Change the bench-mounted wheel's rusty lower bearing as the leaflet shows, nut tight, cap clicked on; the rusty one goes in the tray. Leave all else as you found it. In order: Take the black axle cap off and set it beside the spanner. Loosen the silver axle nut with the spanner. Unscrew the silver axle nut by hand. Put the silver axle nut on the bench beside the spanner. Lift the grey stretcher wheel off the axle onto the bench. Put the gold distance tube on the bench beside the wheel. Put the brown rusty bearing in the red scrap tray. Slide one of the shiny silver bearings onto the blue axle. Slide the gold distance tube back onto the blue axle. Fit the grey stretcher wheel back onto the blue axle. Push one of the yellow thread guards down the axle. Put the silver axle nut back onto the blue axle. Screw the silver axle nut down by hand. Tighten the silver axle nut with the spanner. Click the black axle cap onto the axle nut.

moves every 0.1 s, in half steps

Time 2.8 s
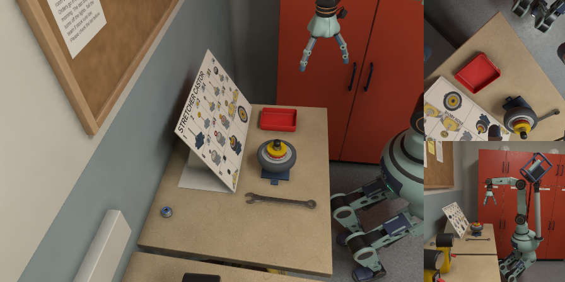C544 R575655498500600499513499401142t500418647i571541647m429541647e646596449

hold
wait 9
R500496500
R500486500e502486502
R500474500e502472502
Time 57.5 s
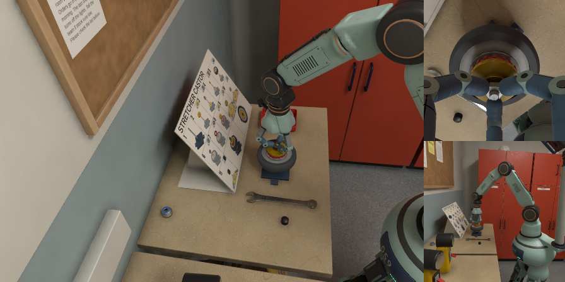C544 R532690435500600500600500497013t500485632i512507632m487507632e578572388

Ri496498497m505497497
Rt500503498i495497497
Rm506497497
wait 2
R500500500500456500500
R500500500500412500500
R500500500502398500500
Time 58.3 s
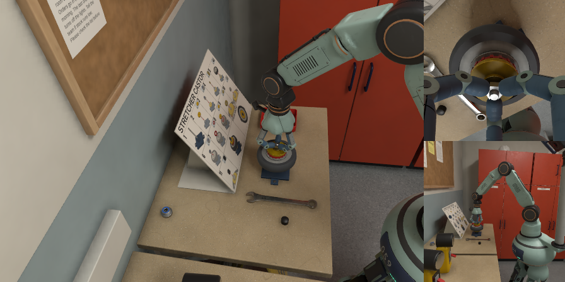C544 R532690435500600500598500520012t500486631i512507632m488507632e578572388

R500500500502398500500t500504498i494497496m507497496
R500500500500396498500t500505498i493496496m508496495
R500502500500396498500t500505497i493496495
R500502500500396500500
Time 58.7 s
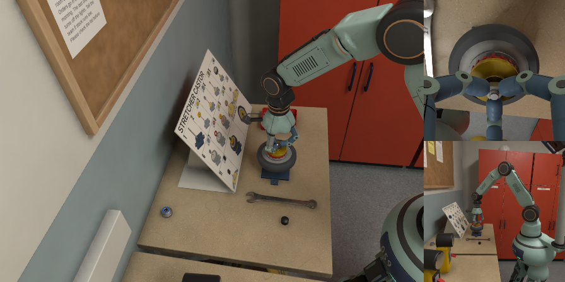C544 R532690435500600500547500588012t500486631i512507632m488507632e578572388

R500500500500396500500
R500500500500396500500
R500500500500396500500
R500500500500396498500
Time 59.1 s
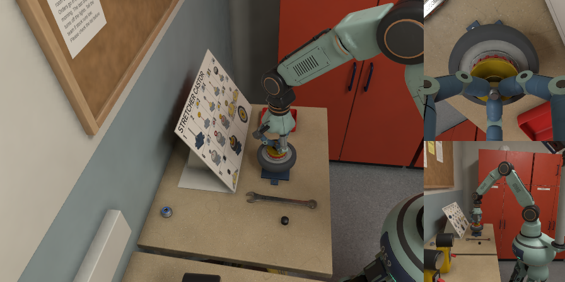C544 R532690435500600500470500595012t500486631i512507632m488507632e579572388

R500500500502398498500
R500500500502396500500
R500500500500396500500
R500500500500396498500
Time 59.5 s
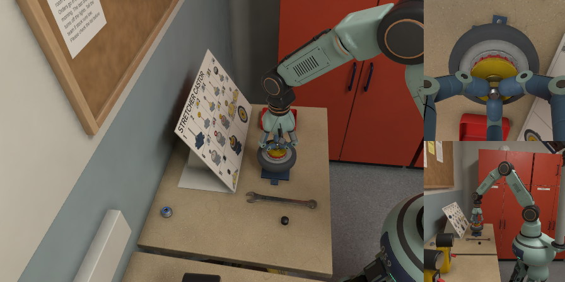C544 R532690435500600500411500546012t500486631i512507631m488507632e579572388

R500500500500396498500
R500500500500396500500
R500500500500396500500
R500500500500396500500
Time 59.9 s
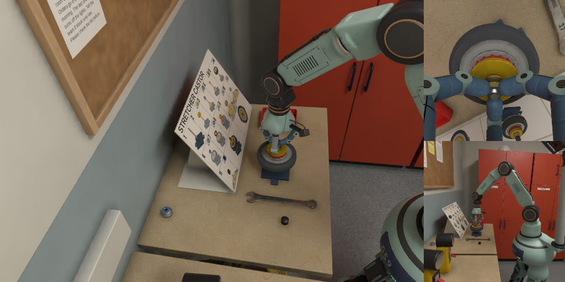C544 R532690435500600500405500469012t500486631i512507631m488507632e579572388

R500500500500396500500
R500500500502396500500
R500500500502396500500
R500500500500396498500
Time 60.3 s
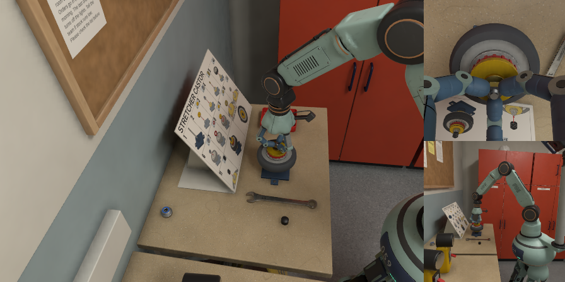C544 R532690435500600500455500411012t500486631i512507631m488507632e579572388

R500500500500396498500
R500500500500398500500
R500500500500400500500t500504498i495497497m506497496
R500500500502422500500t500501499i498499499m502499499
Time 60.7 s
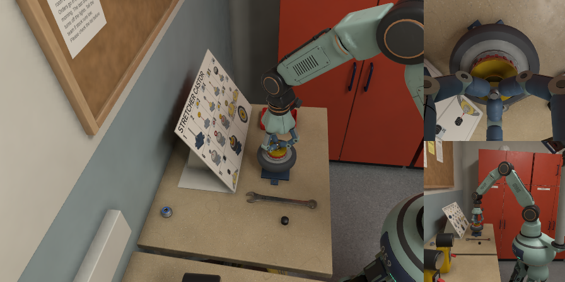C544 R532690435500600499530499405012t500486631i512507631m488507632e579572388

R500502500502448500500t500499500i501501500m499500500
R500502500500474500500t500497500i503502500m497502500
R500500500498496500500t500496500i503502500m497502500
R500500500500518500500
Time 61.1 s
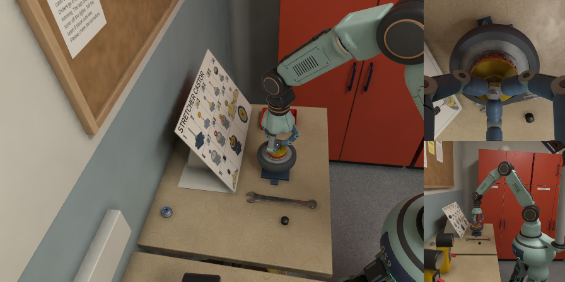C544 R532690435500600500552500414017t500483631i515508632m486508632e579572388

R500500500500538500500i502501500m498501500
R500500500500566500500m498501500
R500500502500590500500t500499501i501501500
R498500500500600502500
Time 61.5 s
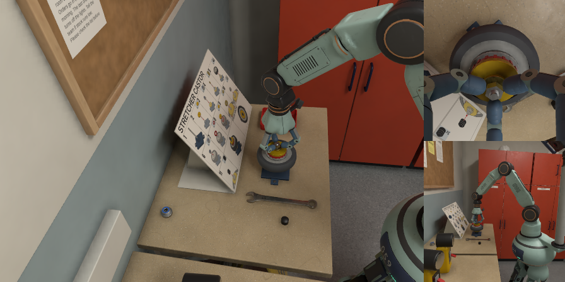C544 R532690435500600500507500400022t500481631i516509632m483510632e578572388

R498500500500604502500t500499501i501501501
R500500500500604500500
R502500500498602500500
R500500500498604500500
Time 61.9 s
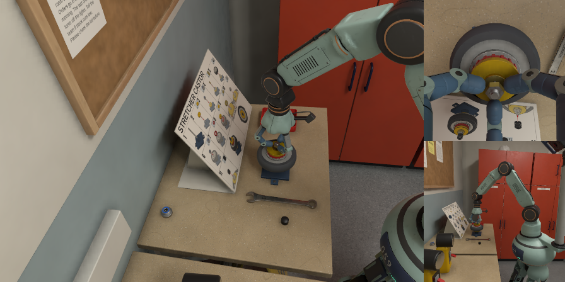C544 R532690435500600500434500425023t500480632i517510633m483510632e579572388

R500500500500604500500
R500500500500604500500
R500500500500604502500
R500500500500602502500
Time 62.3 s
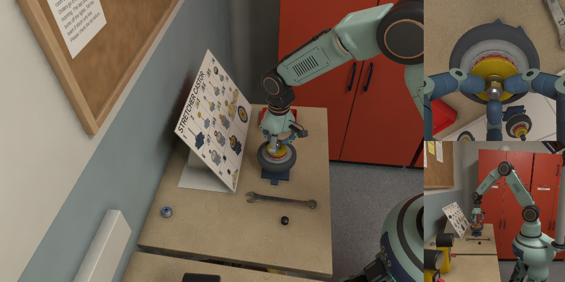C544 R532690435500600500400500495023t500480632i517510633m483510632e579572388

R500500500498602500500
R500500500498602500500
R500500500500604500500
R500500500500604500500
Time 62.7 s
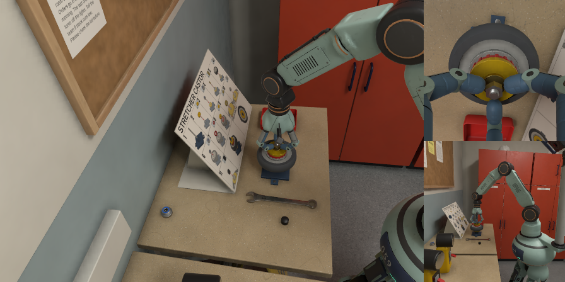C544 R532690435500600500426500567023t500480632i517510633m483510632e579572388

R500500500500604502500
R500500500500602502500
R500500500500604500500
R500500500498604500500
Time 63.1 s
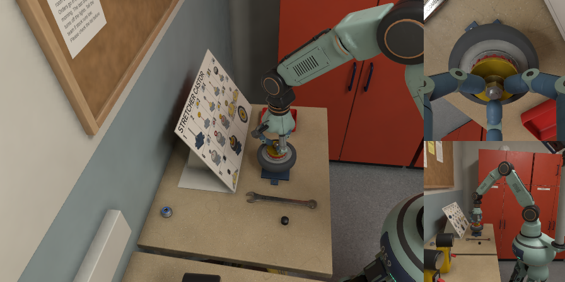C544 R532690435500600500495500600023t500480632i517510633m483510632e578572388

R500500500498604502500
R500500500500604500500
R500500500500602500500
R500500500500602500500
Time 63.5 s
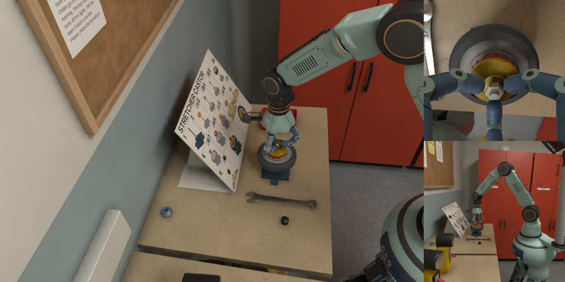C544 R532690435500600500567500574023t500480632i517510633m483510632e578572388

R500500500500604500500t500505500i496497500m504498500
R500500500500604500500
R500500500500596502500t500505500i496497500m504498500
R500500500500560502500t500499500i495497500m504498500
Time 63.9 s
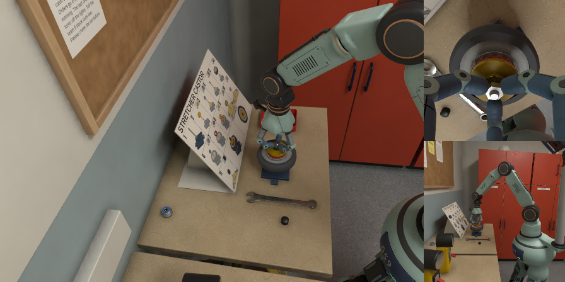C544 R532690435500600500600500506016t500485633i514508633m486508632e579572388

R500500500500520500500i498499500m500499500
Rt500502499i497499498m503498498
Rt500505497i494497494m506496495
Rt500507496i491495493m509495494
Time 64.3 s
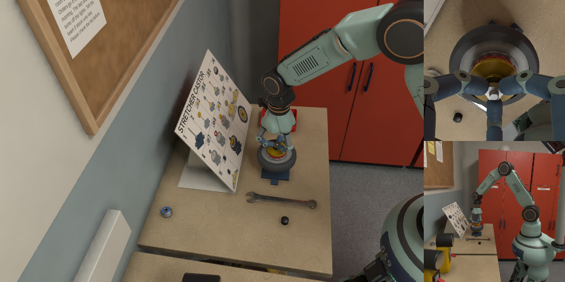C544 R532690435500600500600500497014t500485632i513507633m487508632e579572388

R500500500500492500500
R500498500500456500500i492496495
R500498500500418500500
R500498500502400500500
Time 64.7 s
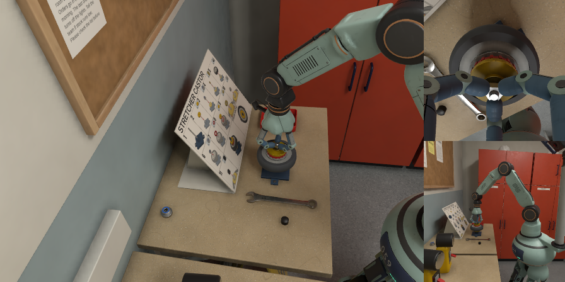C544 R532690435500600500596500529012t500486631i512506632m488507632e579572388

R500498500502396500500
R500498500500396498500
R500498500500398498500
R500498500500396500500
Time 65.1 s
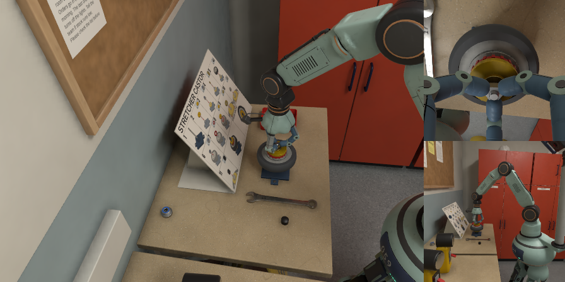C544 R532690435500600500547500588012t500486631i512506632m487507632e578572388

R500498500500396500500
R500498500500396500500
R500498500500396500500
R500498500500396500500
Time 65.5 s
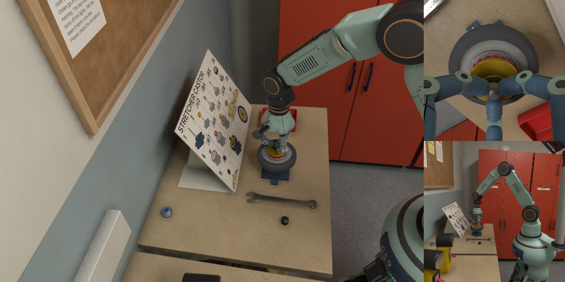C544 R532690435500600500470500596012t500486631i512506632m488507632e579572388

R500498500502396500500
R500498500502396500500
R500498500500396498500
R500500500500396498500
